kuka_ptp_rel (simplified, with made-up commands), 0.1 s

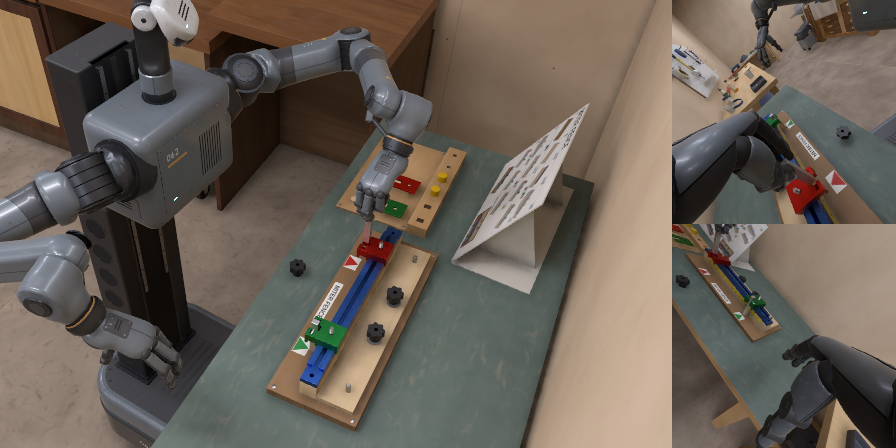R joints -48 63 68 139 103 -78 -9, 339 -421 182, 0 0 -100, 91 42 0, 96, tips 17 -13 122, 29 106 123, 6 107 125, -18 107 121. L joints 61 77 -42 119 121 -70 -37, 483 125 181, 1 -3 -100, 2 100 -3, 6, tips 17 -35 123, 24 -57 125, 6 -57 125, -14 -43 56. Torso joints 626. Camera 907 -858 1179, -32 64 -70, 86 50 6

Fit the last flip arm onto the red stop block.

L: PTP_REL {A1 -0.01, A2 -0.34, A3 0.12, A4 -0.48, A5 0.40, A6 -0.68, A7 -1.13}
L: GRIP(0.0)
